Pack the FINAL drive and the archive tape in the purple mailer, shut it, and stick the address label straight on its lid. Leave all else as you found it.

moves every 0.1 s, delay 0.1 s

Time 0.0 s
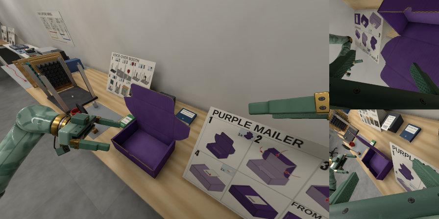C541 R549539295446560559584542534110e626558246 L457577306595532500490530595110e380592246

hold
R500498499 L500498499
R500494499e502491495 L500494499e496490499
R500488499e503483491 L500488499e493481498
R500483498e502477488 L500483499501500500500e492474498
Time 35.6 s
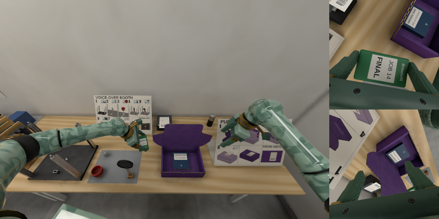C541 R567617333468594513462500408081e606585260 L467644345550584519535501406097e387573290

L513479490500482499500
L516485489500481499500e502503501
L520490487501481499500
L523493486501481498500
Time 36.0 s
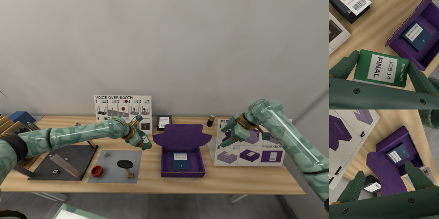C541 R567617333468594513462500408081e606585260 L474636340543584534561501421097e387574290

L525495486501481498500
L526498486501481498500
L528500487501481498500
L531502488501481499500
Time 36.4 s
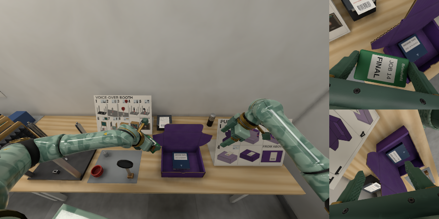C541 R567617333468594513462500408081e606585260 L483635335535582545578501438097e396584291

L536506489500481499500
L541511491500481499500
L544517494500483500500e559528498
L545521497499486500500e560522497
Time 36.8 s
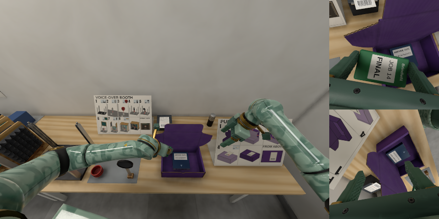C541 R567617333469594513462500408081e606585260 L499638332523582553592500461097e418598291

L544522500499488500500e557515496
L540522501499489500500
L529516501499493500500
L518510500499496500500
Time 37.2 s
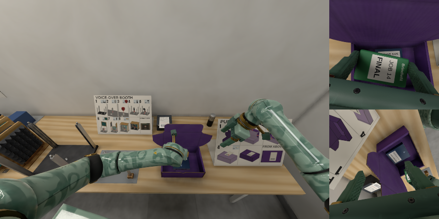C541 R567617333468594513462500408081e605585260 L517648332512583555598500479097e439603289

L508505500
hold
hold
hold
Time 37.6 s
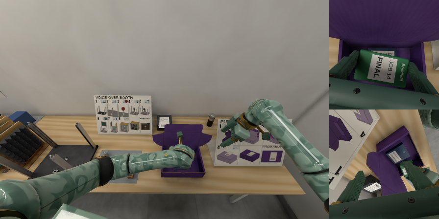C541 R567617333468594513462500408081e606585260 L520650332511583555598500480097e442603289

B499498503
B497490511
B495480522
B493471532
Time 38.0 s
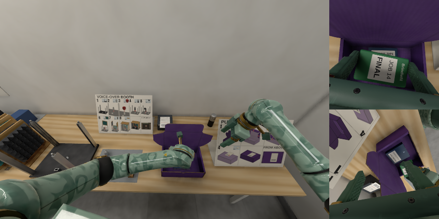C541 R567617333469594513462500408081e607585259 L520650332512583555598500480097e443603289

B491464539
B490461542
B490462542
B491466538
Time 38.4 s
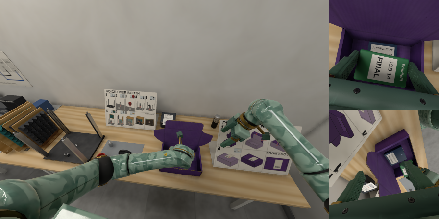C541 R567617333468594513462500408081e604585259 L519649332511583555598500480097e441603291

B493473530
B496482520
hold
hold
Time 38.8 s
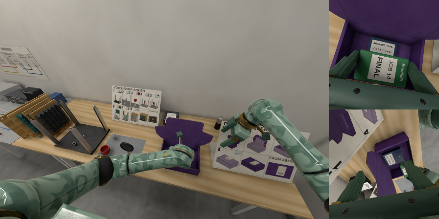C541 R567617333468594513462500408081e605585260 L519650332511583555598500480097e442603289

hold
hold
hold
hold
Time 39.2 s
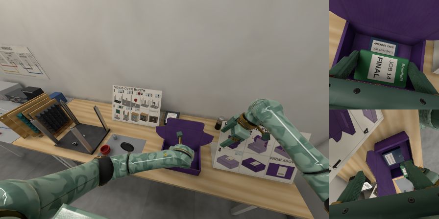C541 R567617333468594513462500408081e606585260 L520650332511583555598500480097e442603289

hold
L499501501
L501507507
L503515515
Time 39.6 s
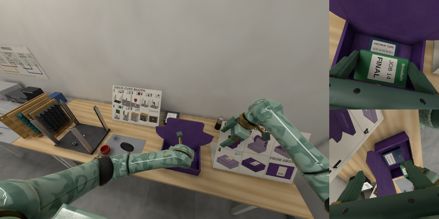C541 R567617333468594513462500408081e606585260 L520652334511583555598500480097e443603290

L504524521
L504531523
L503535517
L502534510500501499500
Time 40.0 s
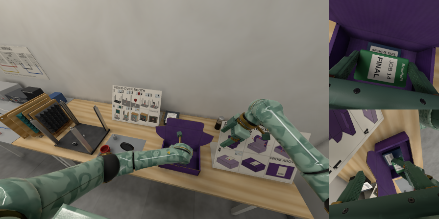C541 R567617333469594513462500408081e606585260 L521665342511583555598500480097e448601291

L501528504e510499499
L500521501e508499500
L500514500
L500510499
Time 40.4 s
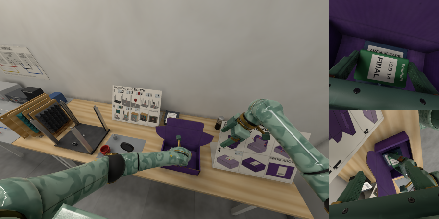C541 R567617333468594513462500408081e606585260 L522673343512583555598500479097e452601290

L500505499
hold
hold
R495508508500504500500 L499501500500500500513
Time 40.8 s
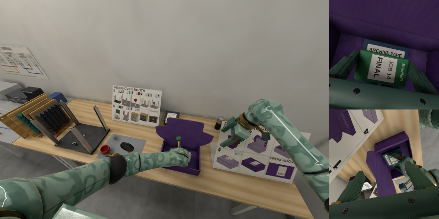C541 R567617333468594513462500408081e606585260 L522674343512583555598500479097e453601290

R489516517500508500500 L499499499
R483525525500512500500 L499490498
R481531528501514500500 L499478496
R483534523501511500500 L496469486
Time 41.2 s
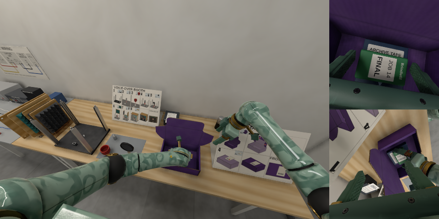C541 R561626342470594517448499415081e597589264 L521670342512583555598500479110e450601290

R487531515501506499500 L491465477500501500500e473504499
R491525508 L477467482499506501500
R493518504 L463473495499512502500
R496510502 L454480507498516502500
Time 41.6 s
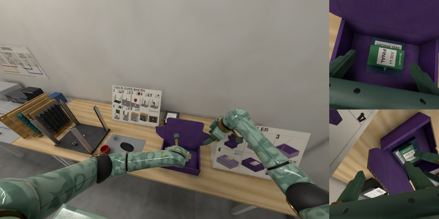C541 R557637347472594519444500417081e590592266 L513657336516583553596501470110e434601292

R498503501 L451484513498518502500e440474515
L450485516498519502500
L449485516498519503500
L448485516498519503500
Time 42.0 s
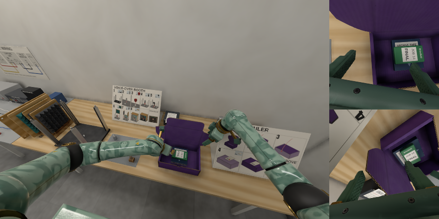C541 R557638347472594519444500417081e590593266 L492651342526585545584503446110e410590296

L449485516498519502500
L450484517498520502500
L454485517498521503500
L469486518498524504500
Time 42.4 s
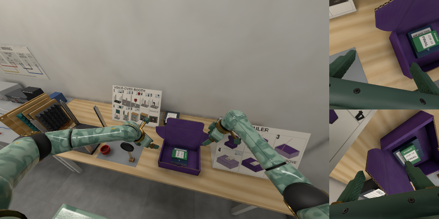C541 R557638347472594519444500417081e590593266 L472645348534588534565503424110e393575295

L487488520497528504500
L507490521497530504500
L520492520497530504500
L527497518497529504500
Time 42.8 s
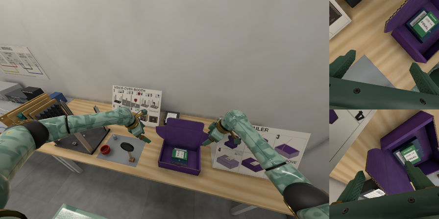C541 R557638347472594519444500417081e590593266 L473640358540591512525502403110e398570303

L530502516497527503500
L528510509498518502500
L524517503500509501500
L516519499
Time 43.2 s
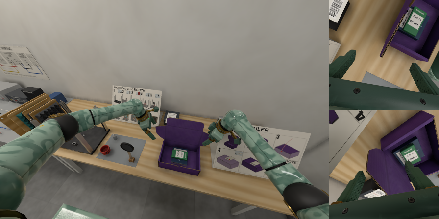C541 R557638347472594519444500417081e590593266 L483644362539592500502500400110e415573309

L510515499
L505507499
hold
L500500499500500500500
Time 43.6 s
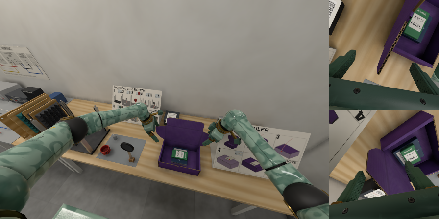C541 R557638347472594519444500417081e590593266 L486648361539592501502500400110e419575310

hold
hold
R501498498500501500460 L500498498500500500460
R502496496500501500460 L499498496500500500460
R502496496500500500460 L499498496500500500460
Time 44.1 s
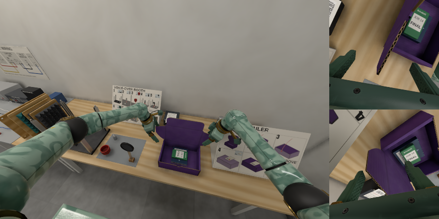C541 R557638346472594520443500418042e591593265 L486648361539592501502500400110e418575309

R501497497500500500460 L499498497
R501498499
hold
L500500500500500500460
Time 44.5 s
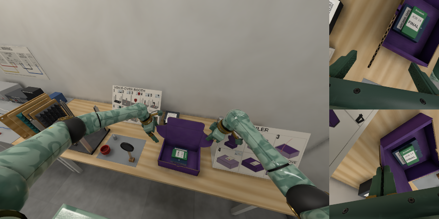C541 R558637346472594519443500418002e591593265 L486648360539592501502500400075e417575309

L500500500500500500460
L500499499500500500460
L500499499500500500470
hold
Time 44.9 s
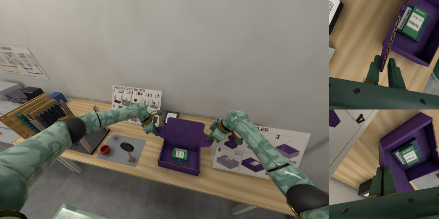C541 R558637346472594520443500418002e591593265 L486648360539592500502500400003e417575309

hold
hold
R498499498500504500507 L500500498500495500500
R497499497500509500500 L501500496500489500507
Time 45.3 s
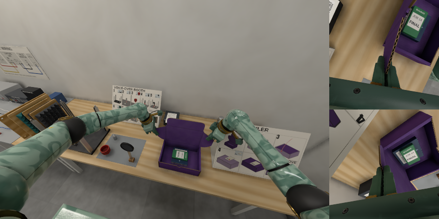C541 R558637345473594521440500420002e591593265 L486648360539592502506500400002e417575309

R496499496500516500500 L501500492501483500500
R495499495500520501500 L502499490500478500500e486495498
R493499495500523501500 L503499489500475500500
R493499495500525500500 L504499490500475500500
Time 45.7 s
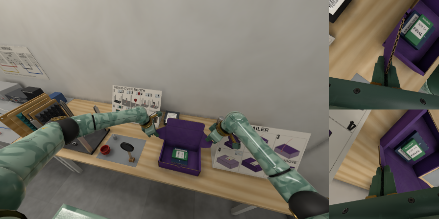C541 R556637344479594527422500437003e592595261 L486647356537592513533500405003e411573308

R492499496500525500500 L506500490500474500500
R491500496500525501500e488509495 L506500490500474500500
R491500497500524501500e486509497 L507500490500474500500
R491499497500524501500 L507500491500475500500
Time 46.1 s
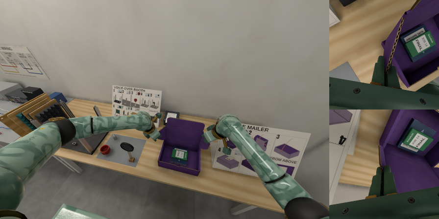C541 R554637343490594533405500469003e588599259 L489648353530592526565500424003e411574307

R491499498500524500500 L508499492499475500500
R491500498501524500500 L509500493500474500500
R491500497506524500500 L510500493501474499500
R491501495510522500500 L510501493504475498500
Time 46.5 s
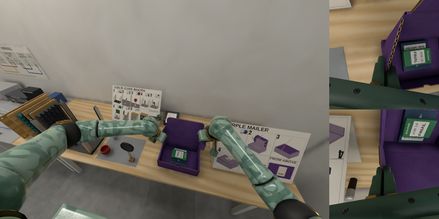C541 R550637341502593537400501503003e582602258 L492648350519592536588500453003e416578307

R492503492516517499500 L509502493508477497500
R493505490520511498500 L507503492512480496500
R494506489523507496500 L504505492518486494500
R496507488524505496500 L502506492522492494500
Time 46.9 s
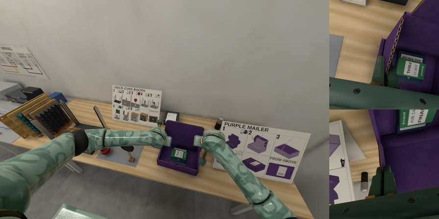C541 R548639338513580558402500522003e581609248 L495649347511583555598500479003e420587303

R496507488525502495500 L500507492524496494500e497522481
R497508488524501494500 L499508493525498494500e498520481
R498509489524500494500 L499508494526500495500e500520480
R499509490523499494500 L498508494526501496500e503520480
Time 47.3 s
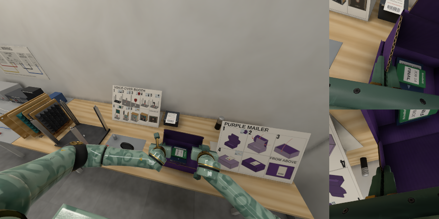C541 R547642334519554582403499524003e585611235 L495653344515557581599498483003e419595294

R499508491520499495500 L498507494524501496500e506518482
R498507492517499495500 L499506495520501496500
R498505494511499497500 L500504497514501497500
R499503496506500498500 L500502498508501499500
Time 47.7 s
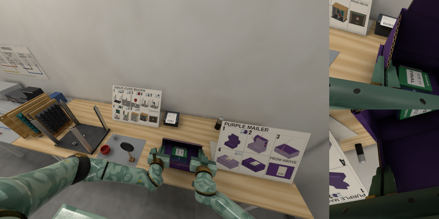C541 R546644331520531593402499522003e586612230 L494656343518532593598498482003e422601288

R499501498
R499501499501500500500 L500500499
hold
hold
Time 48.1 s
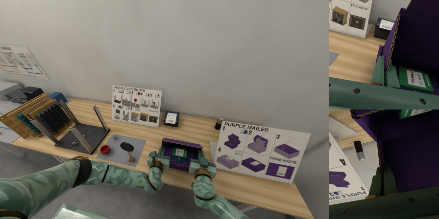C541 R546644330521529593402499522003e585613229 L494656342518530594598499481002e422602287

R500500499500500500540 L501499500501500500490
R500500499500500500540
R500500500500500500540 L500499500
R500499500500500500515
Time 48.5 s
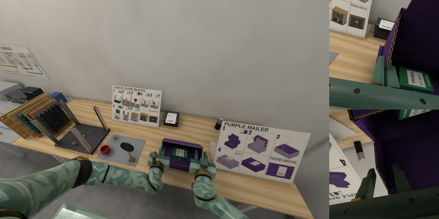C541 R546645330521530593402499522044e585613229 L495656342518530594598499481002e423602287

R500499500
hold
R500500498 L500499500501500500500
R498500488e503499494
R495500476e505500485
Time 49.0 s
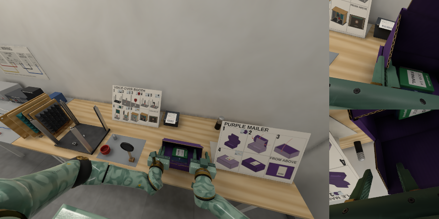C541 R546645330521530593402499522050e585613228 L494656342519530594598499481002e422602288

R494499464499499500500e507500476
R497500459496497500500e512497472
R511500473487493501500e530486484
R526500492479488502500e548474502
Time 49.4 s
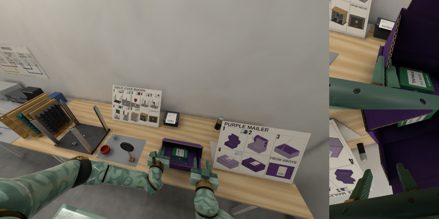C541 R546645315516538591401500517050e592610220 L495656342519530594598499481002e423602288

R532496506476483501500e557462518
R529491512477480500500e556454527
R521481517481476499500
R514473523485473498500
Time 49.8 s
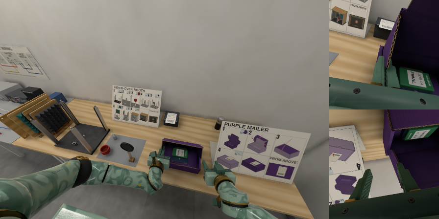C541 R557642319493564576401502489050e614593229 L494656342519530594598499481002e422602288

R509467527489471498500 L499499500
R505465528492470498500
R499465527495469498500
R491469524499469497500
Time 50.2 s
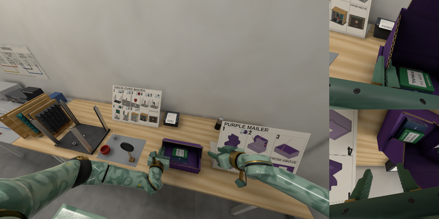C541 R559630328470573561411502454050e624573243 L494656342519530594598499481002e422602288

R479475520504470497500
R469481515508471497500
R461486511511471498500
R458489508513472498500
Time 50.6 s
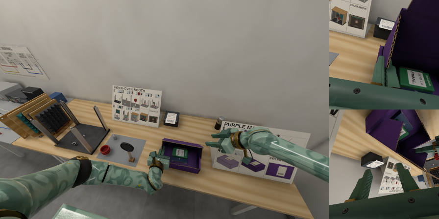C541 R549621336450572548439510422050e621568254 L494656342519530594598499481002e422602288

R457491506514472498500
R456493503514473498500
R458500496511480499500
R462508488507487499500
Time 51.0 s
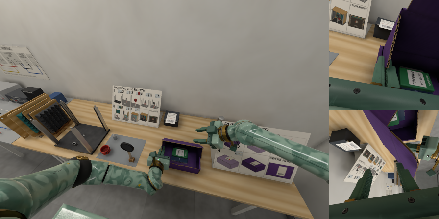C541 R531618338434565538473527408050e613572262 L494656342519530594598499481002e422602288

R471518483
R481525484501498500500
R494533489
R506538497
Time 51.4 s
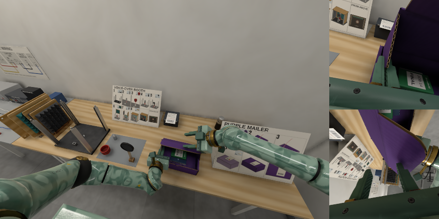C541 R521625332431563535481531407050e610578262 L494657342518529594598498481002e422602287

R515539505
R520536509
R518529510
R512519509
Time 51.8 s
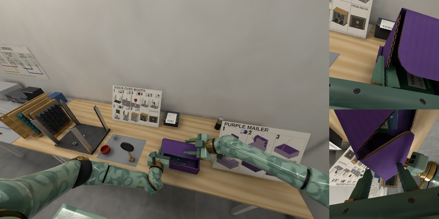C541 R526639334431563535481531407051e607583260 L494656342517530594598500482002e423602287

R507512504
R504507501
hold
hold
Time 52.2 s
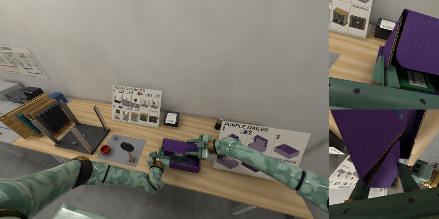C541 R528642335431563536481532407051e607584260 L494656342517530594598500482002e423602287

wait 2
L501497499
hold
L500497499
hold
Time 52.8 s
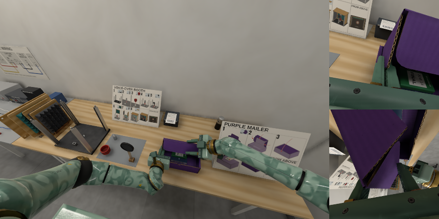C541 R528642335431563536481532407051e606584260 L494656342517530594598501482002e423602287

hold
hold
L500497499500501498527
hold
hold
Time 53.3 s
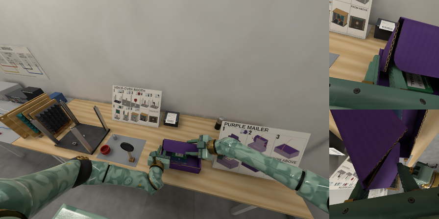C541 R528642335431563536481532407051e606584260 L494655342518530594598500481029e422602288

hold
L498501493
L496501482
L493500469
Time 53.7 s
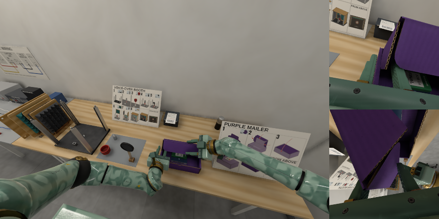C541 R528642335431563536481531407051e606584260 L494655339519530594598499481029e421603286

L489500459e486508483
L478496466e477501486
L462489485e464489494
R501506498502500499500 L452481502501501503500e456477502
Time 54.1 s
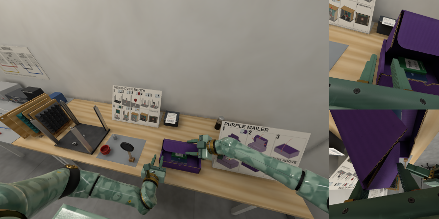C541 R528642335431563536481532407051e606584260 L482652327519530594598499481029e411603281

R500513495507500498500 L453474511502503509500e455469509
R500521491513501496500 L459467516503506516500e460463513
R499528488519501495500 L466460519503508523500e463458514
R498528486518500496500 L470458521503509526500e468455513
